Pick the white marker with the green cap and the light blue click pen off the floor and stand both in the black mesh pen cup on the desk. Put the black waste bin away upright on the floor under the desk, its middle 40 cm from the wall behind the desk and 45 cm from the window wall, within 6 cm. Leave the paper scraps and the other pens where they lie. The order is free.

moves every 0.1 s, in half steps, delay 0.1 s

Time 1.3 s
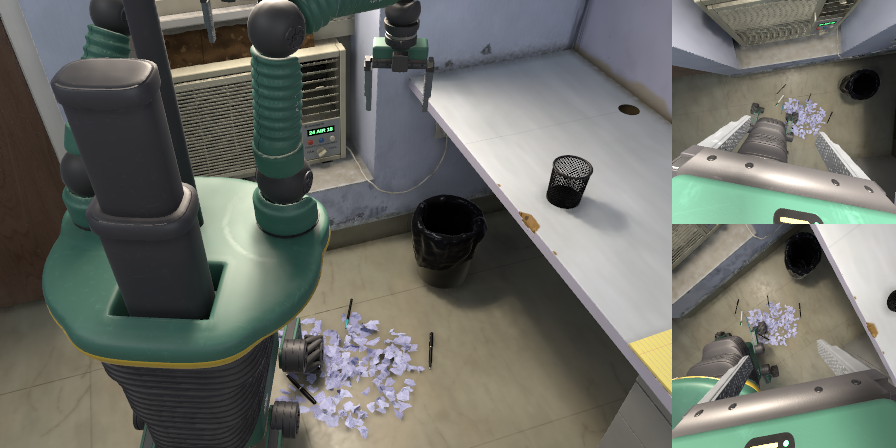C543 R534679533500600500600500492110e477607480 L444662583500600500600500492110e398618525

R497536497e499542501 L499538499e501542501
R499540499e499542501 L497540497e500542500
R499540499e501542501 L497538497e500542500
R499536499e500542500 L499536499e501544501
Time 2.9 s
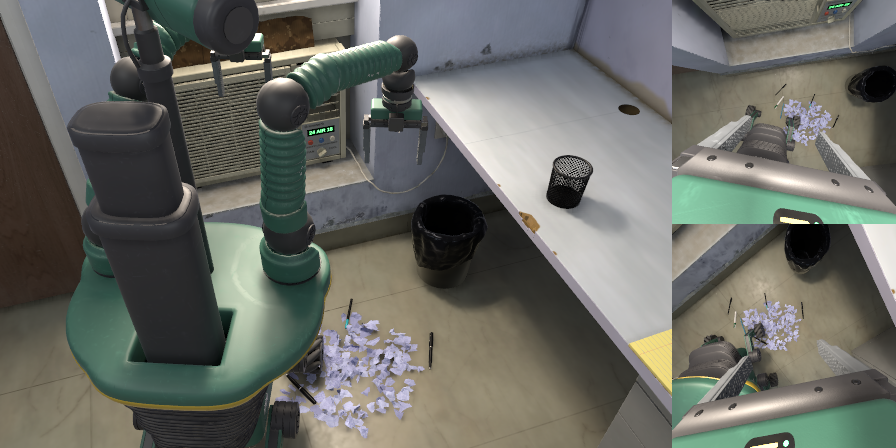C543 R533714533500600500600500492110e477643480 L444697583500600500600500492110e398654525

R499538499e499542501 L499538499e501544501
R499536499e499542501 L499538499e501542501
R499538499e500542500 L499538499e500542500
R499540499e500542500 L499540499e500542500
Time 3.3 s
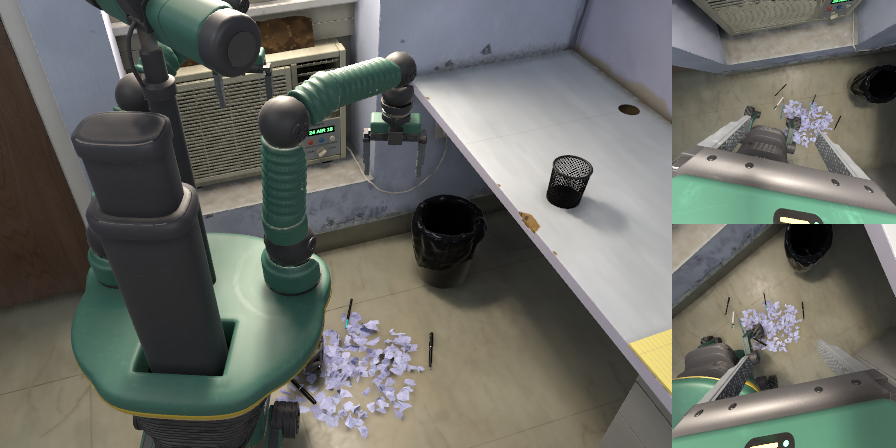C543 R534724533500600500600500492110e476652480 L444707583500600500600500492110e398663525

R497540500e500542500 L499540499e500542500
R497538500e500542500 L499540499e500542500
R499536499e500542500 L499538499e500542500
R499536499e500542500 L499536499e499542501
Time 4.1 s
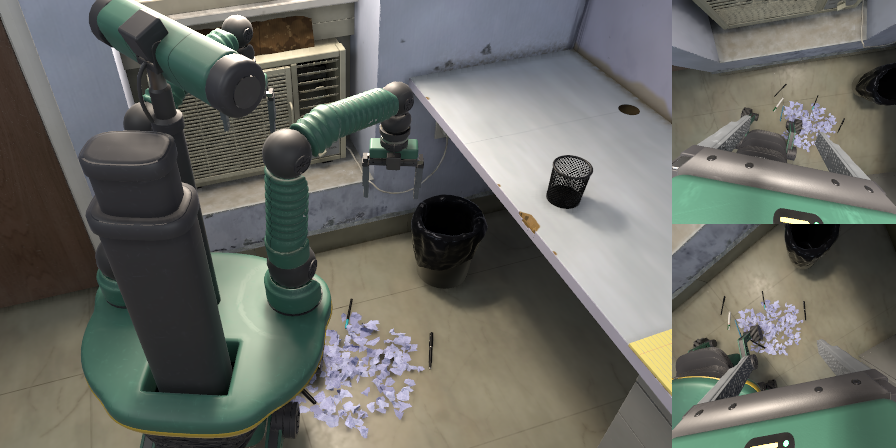C543 R533740533500600500600500492110e476669480 L444723583500600500600500492110e398680525

R499514499e500524500 L497514497e503526503
hold
L499500499
hold
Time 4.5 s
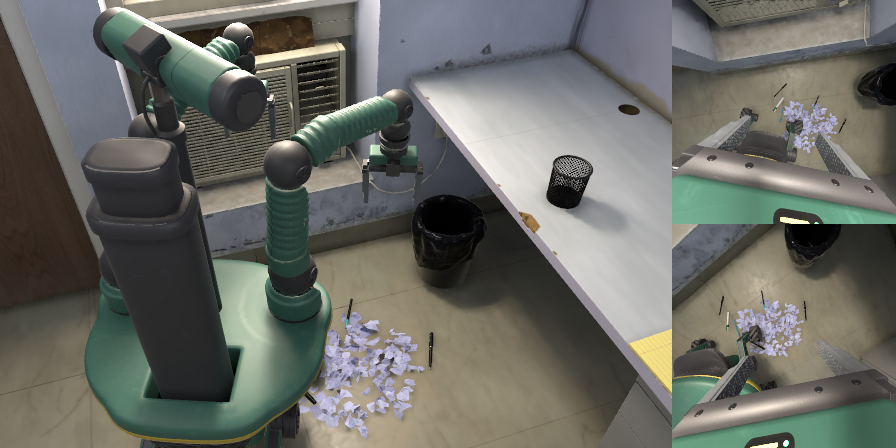C543 R533745533500600500600500492110e476675480 L444727583500600500600500492110e398686525

hold
hold
R484518504500502500493 L484514499
R470540510500502500479 L469532497500500500494
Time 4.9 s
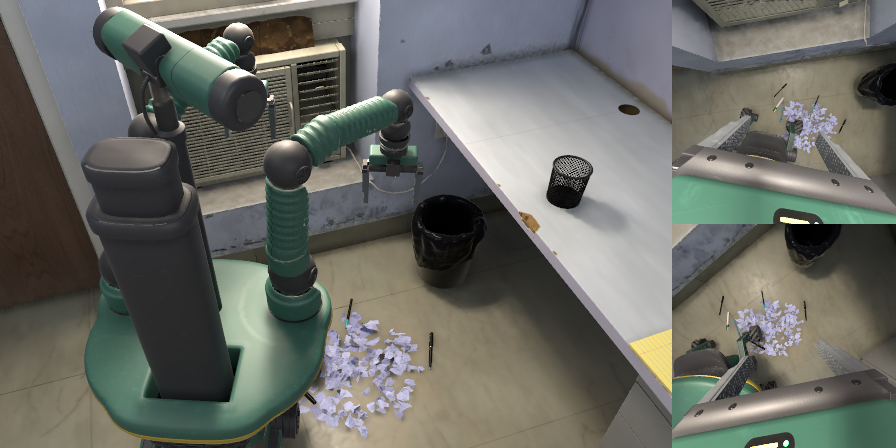C543 R533745533500600500600500492110e476674480 L444728583500600500600500492110e398686525

R453562518501504499500 L449554497
R440578522501506499484 L438568497501500499496
R433586524500506500500 L432576497
R432588525500506500486 L432576497500500500496
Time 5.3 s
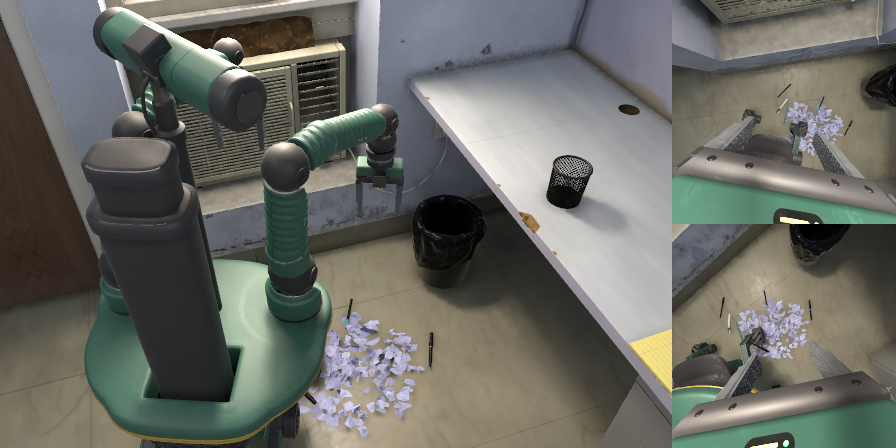C543 R525758537500600500599500489076e475674478 L435739583500600500600500492100e391681519

R433590527501508501500 L436578495
R433588527503506500486 L438580494500500500496
R433588524501506499500 L441582494
R433588524500506500490 L446584494500500500496
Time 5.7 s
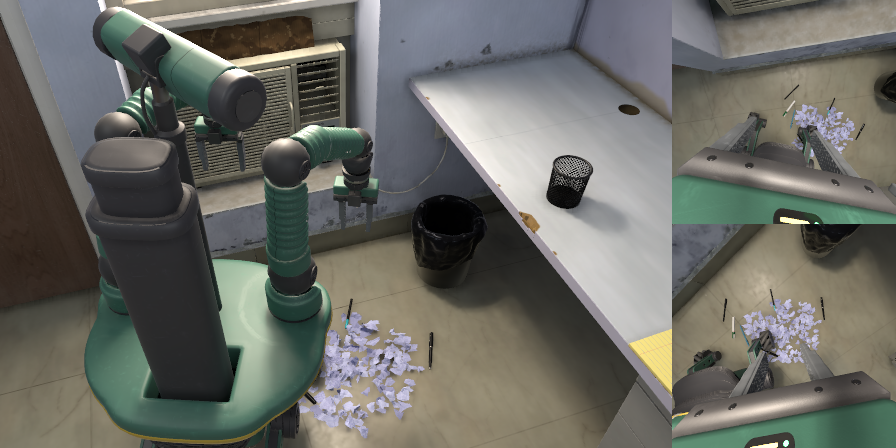C543 R511777542500600500599500484048e476674482 L421756582500600500600500492092e385678513

R435590525501506501500 L451586493
R435590525503506500500 L452588494501500501492
R436590524503508500500 L456590493
R438590525501508501500 L460592491500500500491
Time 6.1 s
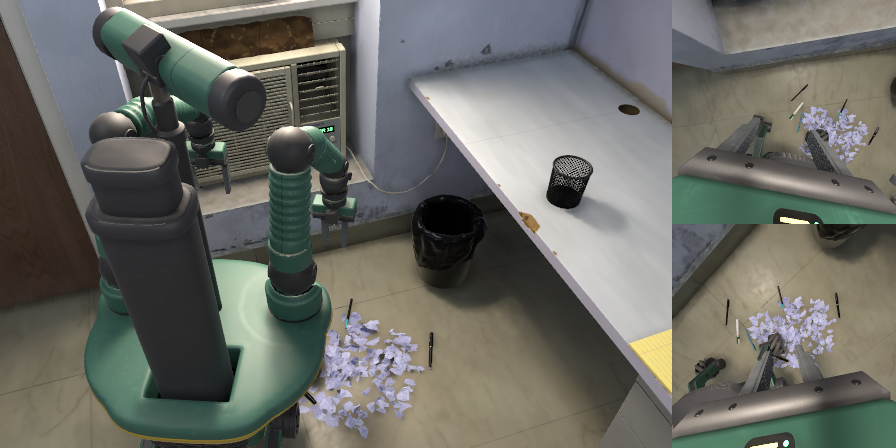C543 R497797548501600499598499479038e477675494 L411775581500600500600500492080e383678513

R439592527501506501500 L466594491
R438592525503506500500 L468594493500500500491
R439592524503506500500 L472594491
R438592525501508501500 L476596490503500500492
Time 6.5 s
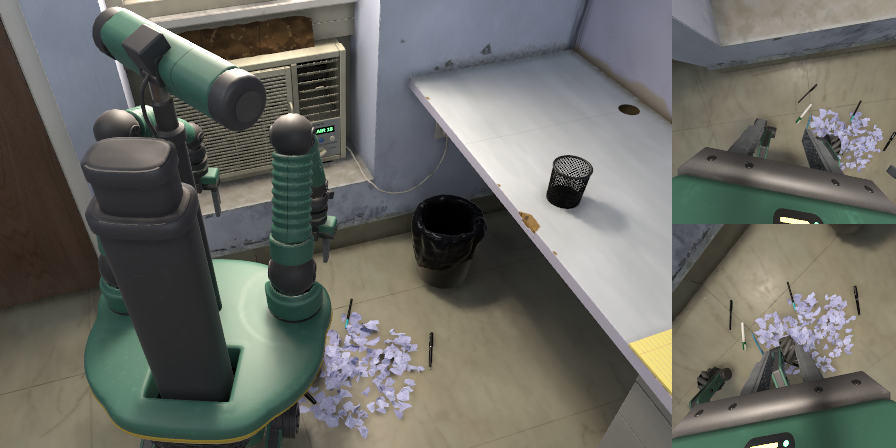C543 R484817553501600499597499474038e477681515 L403796579500600499600500492062e384680520

R439594527501508501500 L482596490
R439594527503506500500 L484596490500500500491
R440594525503506500500 L486598489
R442596527501506501500 L487598487500500500492
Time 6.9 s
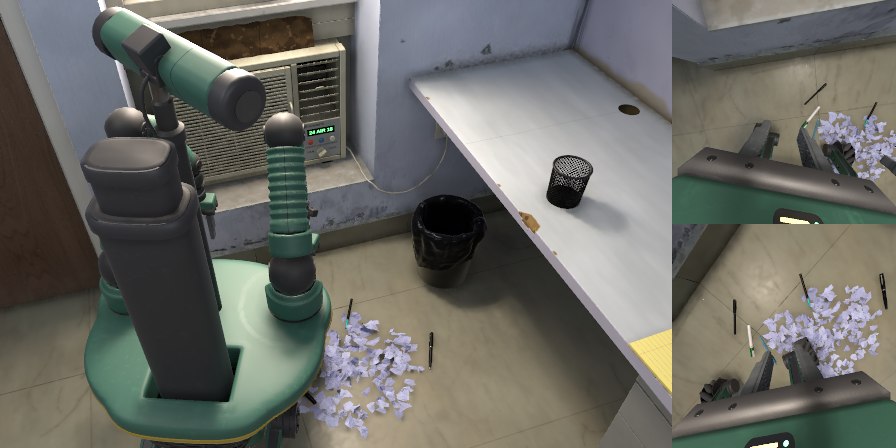C543 R471837558501600499595499469038e470694535 L399817578500600500600500492045e385687532

R446598525501506501500 L489598489
R448598524503508500500 L487598490503500500491
R449598522503508500500 L487598490
R452592520501506501500 L487590490
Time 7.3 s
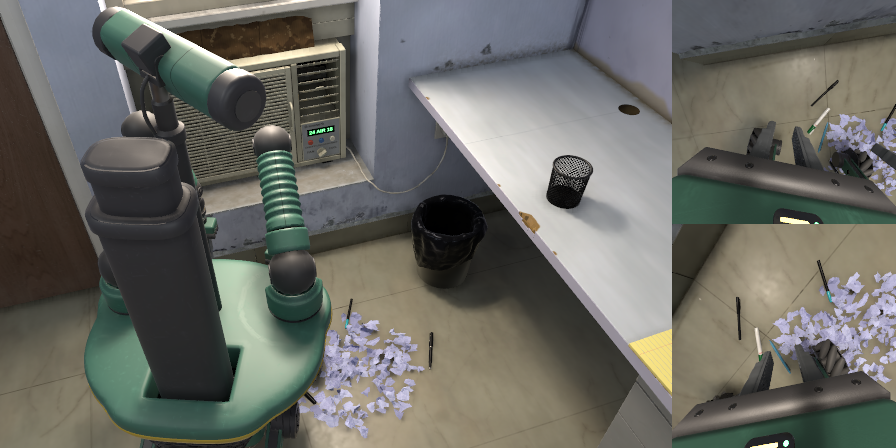C543 R459858563501600499593499464038e460713549 L396839575500600499600500492028e388698546

R470558513501504501500 L493556493
R489520506
hold
R496506501 L499500499500500500496
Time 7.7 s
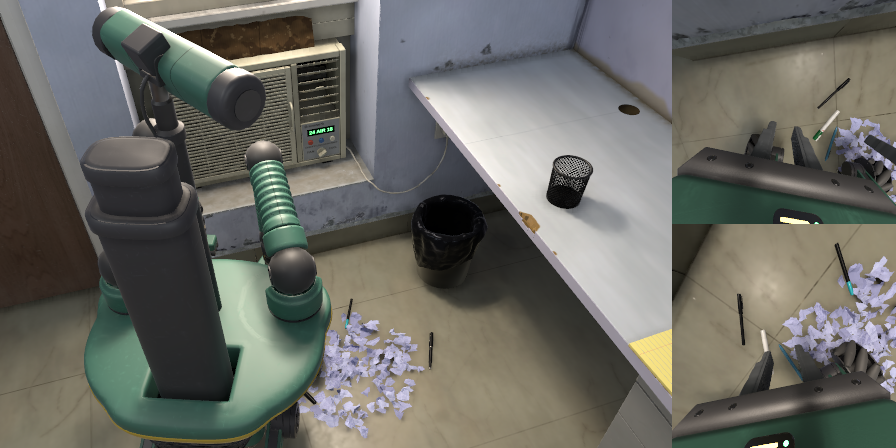C543 R453871565500600499592499461038e455726554 L394852574500600500600500492028e389708554

R479542510500502500500 L497520497
R460580517500506500500 L496534496
R452600520500508500500 L497526497
R452596520503506500500e467602504
